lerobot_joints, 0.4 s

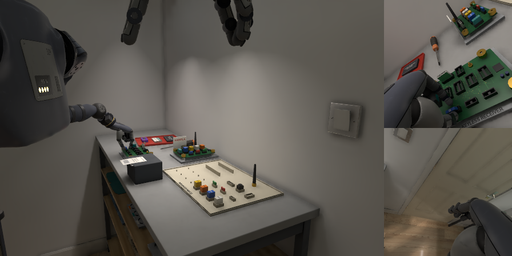R joints 118 73 -77 131 91 -95 58, 400 -270 454, 0 0 -100, 100 0 0, 96, tips 15 -12 123, 21 106 124, 4 106 125, -13 107 122, -28 104 102. L joints -48 24 64 94 72 -51 -31, 149 673 50, 7 4 -100, -88 -47 -8, 4, tips 15 -33 124, 16 -61 126, 6 -44 72, -10 -40 65, -21 -39 59. Torso joints 819. Base. Camera 390 -574 414, 6 97 -21, 100 -6 0
{"right_j1.pos": 118.3, "right_j2.pos": 73.4, "right_j3.pos": -77.0, "right_j4.pos": 131.4, "right_j5.pos": 91.2, "right_j6.pos": -95.1, "right_j7.pos": 57.9, "right_grip.pos": 100, "right_thumb_x.pos": 15.0, "right_thumb_y.pos": -12.0, "right_thumb_z.pos": 123.1, "right_index_x.pos": 21.1, "right_index_y.pos": 105.6, "right_index_z.pos": 124.2, "right_middle_x.pos": 4.0, "right_middle_y.pos": 106.3, "right_middle_z.pos": 125.3, "right_ring_x.pos": -12.5, "right_ring_y.pos": 106.7, "right_ring_z.pos": 121.6, "right_little_x.pos": -28.1, "right_little_y.pos": 104.4, "right_little_z.pos": 102.2, "left_j1.pos": -47.9, "left_j2.pos": 24.4, "left_j3.pos": 64.3, "left_j4.pos": 94.4, "left_j5.pos": 72.2, "left_j6.pos": -51.4, "left_j7.pos": -31.4, "left_grip.pos": 4, "left_thumb_x.pos": 15.1, "left_thumb_y.pos": -33.3, "left_thumb_z.pos": 124.1, "left_index_x.pos": 15.9, "left_index_y.pos": -60.9, "left_index_z.pos": 125.6, "left_middle_x.pos": 6.5, "left_middle_y.pos": -43.7, "left_middle_z.pos": 72.3, "left_ring_x.pos": -9.6, "left_ring_y.pos": -40.4, "left_ring_z.pos": 64.9, "left_little_x.pos": -21.1, "left_little_y.pos": -39.3, "left_little_z.pos": 58.6, "t1.pos": 819.4, "forward.pos": 0.0, "left.pos": 0.0, "turn_left.pos": 0.0}

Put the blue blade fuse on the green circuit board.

{"right_j1.pos": 118.3, "right_j2.pos": 73.4, "right_j3.pos": -77.0, "right_j4.pos": 131.5, "right_j5.pos": 91.2, "right_j6.pos": -95.1, "right_j7.pos": 57.9, "right_grip.pos": 100, "right_thumb_x.pos": 14.9, "right_thumb_y.pos": -12.0, "right_thumb_z.pos": 123.1, "right_index_x.pos": 21.1, "right_index_y.pos": 105.6, "right_index_z.pos": 124.3, "right_middle_x.pos": 3.9, "right_middle_y.pos": 106.3, "right_middle_z.pos": 125.3, "right_ring_x.pos": -12.6, "right_ring_y.pos": 106.7, "right_ring_z.pos": 121.6, "right_little_x.pos": -28.2, "right_little_y.pos": 104.3, "right_little_z.pos": 102.2, "left_j1.pos": -48.2, "left_j2.pos": 24.4, "left_j3.pos": 64.5, "left_j4.pos": 94.8, "left_j5.pos": 72.2, "left_j6.pos": -51.7, "left_j7.pos": -31.1, "left_grip.pos": 4, "left_thumb_x.pos": 14.5, "left_thumb_y.pos": -34.0, "left_thumb_z.pos": 124.1, "left_index_x.pos": 15.4, "left_index_y.pos": -60.8, "left_index_z.pos": 125.2, "left_middle_x.pos": 6.5, "left_middle_y.pos": -43.8, "left_middle_z.pos": 73.0, "left_ring_x.pos": -9.6, "left_ring_y.pos": -40.5, "left_ring_z.pos": 65.6, "left_little_x.pos": -21.2, "left_little_y.pos": -39.3, "left_little_z.pos": 59.2, "t1.pos": 819.4, "forward.pos": 0.0, "left.pos": 0.0, "turn_left.pos": 0.0}
